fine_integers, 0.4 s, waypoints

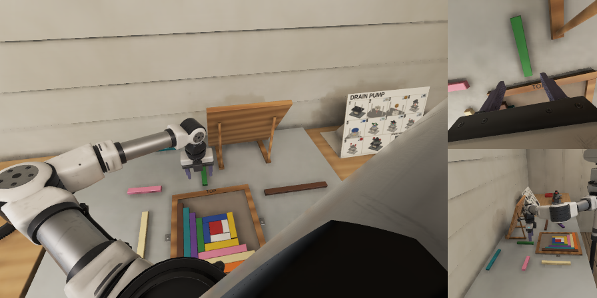R 632 -196 71, 0 0 -100, -42 -91 0, 72. Base. Camera 236 -44 657, 57 -38 -73, -56 -83 0
63151,-19608,7115,30648,-6716,-45,7224,0,0,0

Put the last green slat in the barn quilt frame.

66572,-20802,6417,30802,-6637,65,7224,-14,-7,0
